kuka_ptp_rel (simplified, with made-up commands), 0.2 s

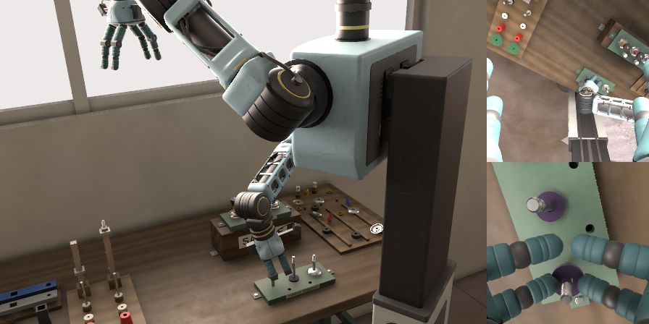R joints 47 4 -107 82 60 -82 -45, 227 1 50, -21 -22 -95, -71 71 -1, 4, tips 19 -11 107, 19 10 106, -19 15 109, -19 -16 109. L joints 131 5 -128 43 -40 101 -62, 559 116 606, 0 0 -100, 0 -100 0, 112, tips 19 66 131, 19 -66 131, -19 -66 131, -19 66 131. Torso joints 832. Base. Camera -323 847 777, 57 -73 -37, -80 -59 -5

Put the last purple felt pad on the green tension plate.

R: PTP_REL {A1 -1.43, A2 -1.07, A3 -0.53, A4 -3.67, A5 -0.62, A6 1.85, A7 -1.50}
R: GRIP(4.0)
L: PTP_REL {A1 -0.02, A2 -0.03, A3 0.00, A4 -0.05, A5 0.00, A6 0.01, A7 -0.01}
